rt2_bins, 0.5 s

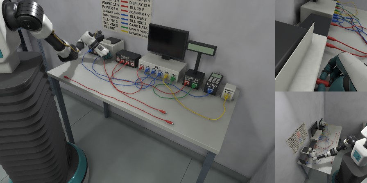R 479 -502 19, 29 -31 -91, -72 -69 1, 0, tips 15 35 105, 19 56 108, 7 45 63, -10 43 56, -22 41 51. Base. Camera -897 -516 695, 80 -13 -59, -14 -99 3

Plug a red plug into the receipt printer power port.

0 124 131 127 128 128 128 255 127 122 132 126 134 133 128 128 128 128 128 128 128 128 128 128 128 128
